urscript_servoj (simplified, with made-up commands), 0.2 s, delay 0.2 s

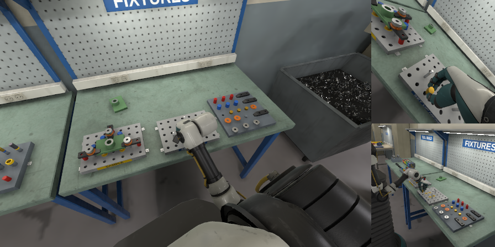R joints 0 6 120 7 -83 -1, 423 -242 929, 0 0 -100, 100 9 0, 12, tips 16 33 124, 24 61 126, 7 60 125, -10 42 56, -22 42 51. Torso joints 437. Base. Head -30 50. Camera 58 -42 1535, 56 -32 -77, -50 -87 0
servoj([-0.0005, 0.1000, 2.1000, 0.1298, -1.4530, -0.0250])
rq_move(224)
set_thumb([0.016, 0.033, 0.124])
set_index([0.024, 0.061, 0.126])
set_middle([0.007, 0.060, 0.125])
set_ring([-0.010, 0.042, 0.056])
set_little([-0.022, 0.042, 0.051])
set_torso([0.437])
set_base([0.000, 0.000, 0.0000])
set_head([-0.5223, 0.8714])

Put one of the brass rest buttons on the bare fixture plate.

servoj([-0.0069, 0.0970, 2.0852, 0.1268, -1.4315, -0.0259])
rq_move(255)
set_thumb([0.017, 0.049, 0.119])
set_index([0.022, 0.053, 0.123])
set_middle([0.006, 0.053, 0.122])
set_ring([-0.010, 0.042, 0.057])
set_little([-0.021, 0.041, 0.051])
set_base([0.000, 0.000, -0.0002])
